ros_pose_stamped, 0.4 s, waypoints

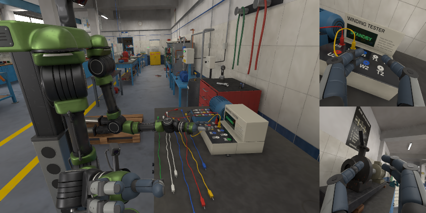R 337 -611 1340, 43 -69 58, -90 -35 25, 40, tips 0 -29 145, 12 28 147, -12 28 146. L 687 76 1068, 99 13 -8, 15 -97 21, 40, tips 0 29 145, 12 -28 147, -12 -28 147. Base. Camera 364 -784 1531, 4 94 -35, 100 -5 -3
right_pose: {position: {x: 0.3374, y: -0.6106, z: 1.3400}, orientation: {x: 0.430, y: -0.156, z: 0.699, w: 0.550}}
right_gripper: {position: 0.0404}
right_thumb: {thumb_x: 0.0000, thumb_y: -0.0294, thumb_z: 0.1451}
right_index: {index_x: 0.0115, index_y: 0.0282, index_z: 0.1467}
right_middle: {middle_x: -0.0115, middle_y: 0.0280, middle_z: 0.1463}
left_pose: {position: {x: 0.6870, y: 0.0760, z: 1.0684}, orientation: {x: 0.723, y: 0.127, z: 0.679, w: 0.027}}
left_gripper: {position: 0.0405}
left_thumb: {thumb_x: 0.0000, thumb_y: 0.0292, thumb_z: 0.1453}
left_index: {index_x: 0.0115, index_y: -0.0285, index_z: 0.1467}
left_middle: {middle_x: -0.0115, middle_y: -0.0282, middle_z: 0.1468}
base: {forward: 0.0000, left: 0.0000, turn_left: 0.000}

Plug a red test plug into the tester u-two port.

right_pose: {position: {x: 0.3386, y: -0.6107, z: 1.3396}, orientation: {x: 0.430, y: -0.155, z: 0.699, w: 0.550}}
right_gripper: {position: 0.0405}
right_thumb: {thumb_x: 0.0000, thumb_y: -0.0293, thumb_z: 0.1451}
right_index: {index_x: 0.0115, index_y: 0.0290, index_z: 0.1467}
right_middle: {middle_x: -0.0115, middle_y: 0.0279, middle_z: 0.1464}
left_pose: {position: {x: 0.6354, y: -0.0250, z: 1.0663}, orientation: {x: 0.738, y: 0.316, z: 0.560, w: 0.203}}
left_thumb: {thumb_x: 0.0000, thumb_y: 0.0291, thumb_z: 0.1454}
left_index: {index_x: 0.0115, index_y: -0.0283, index_z: 0.1467}
left_middle: {middle_x: -0.0115, middle_y: -0.0285, middle_z: 0.1465}
base: {forward: 0.0000, left: 0.0001, turn_left: 0.000}
